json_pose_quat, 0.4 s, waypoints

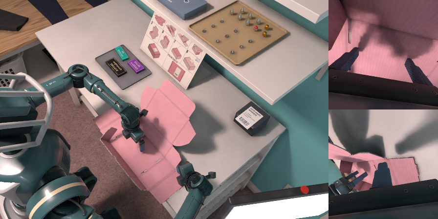R 485 -279 850, 12 66 -74, -15 -72 -67, 0. L 423 -27 826, 0 0 -100, 2 -100 0, 110. Base. Camera 138 -610 1965, 36 45 -81, 79 -62 0
{"right": {"position": [0.485, -0.279, 0.850], "rotation": [0.360, -0.928, 0.090, -0.028], "gripper": 0.000}, "left": {"position": [0.423, -0.027, 0.826], "rotation": [0.002, -1.000, -0.010, 0.002], "gripper": 0.110}, "base": [0.000, 0.000, 0.000]}

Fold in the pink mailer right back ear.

{"right": {"position": [0.514, -0.243, 0.820], "rotation": [0.390, -0.916, 0.088, -0.034]}, "left": {"position": [0.422, -0.026, 0.806], "rotation": [0.000, -1.000, -0.009, 0.001]}}
